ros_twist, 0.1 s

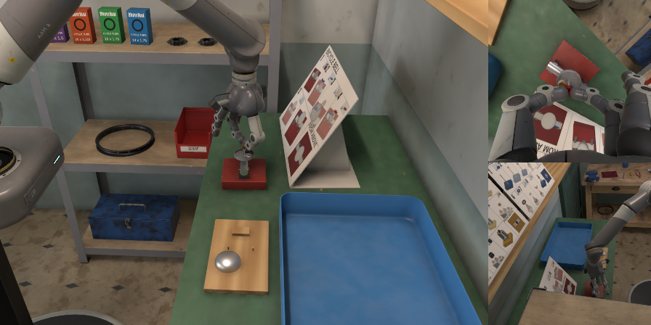R 581 293 932, 0 0 -100, -55 83 0, 3, tips 0 -15 158, 30 100 174, 0 11 161, -30 101 173. Camera 590 -734 1517, -1 85 -53, 100 1 0

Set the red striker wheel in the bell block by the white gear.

twist: {linear: {x: 0.001, y: 0.001, z: -0.024}, angular: {x: 0.00, y: 0.00, z: 0.00}}
gripper: {position: 0.000}
thumb: {thumb_x: 0.000, thumb_y: 0.000, thumb_z: 0.000}
index: {index_x: 0.000, index_y: 0.000, index_z: 0.000}
middle: {middle_x: 0.000, middle_y: 0.000, middle_z: 0.000}
ring: {ring_x: 0.000, ring_y: 0.000, ring_z: 0.000}
